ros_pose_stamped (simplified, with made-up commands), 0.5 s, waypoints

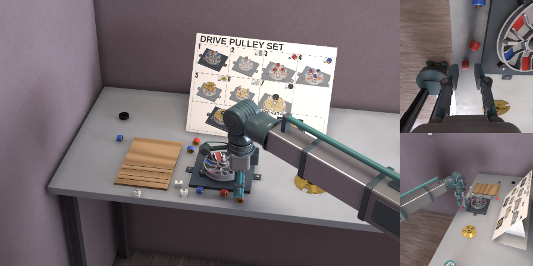R 635 -369 47, 0 0 -100, 10 -99 0, 30. Base. Camera 457 972 1185, 17 -80 -58, -98 -20 0
pose: {position: {x: 0.6353, y: -0.3688, z: 0.0465}, orientation: {x: 0.999, y: 0.052, z: 0.000, w: 0.001}}
gripper: {position: 0.0301}
base: {forward: 0.0000, left: 0.0000, turn_left: 0.000}

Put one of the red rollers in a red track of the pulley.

pose: {position: {x: 0.6349, y: -0.3668, z: 0.0305}, orientation: {x: 0.999, y: 0.049, z: 0.000, w: 0.001}}
base: {forward: -0.0005, left: -0.0001, turn_left: 0.000}
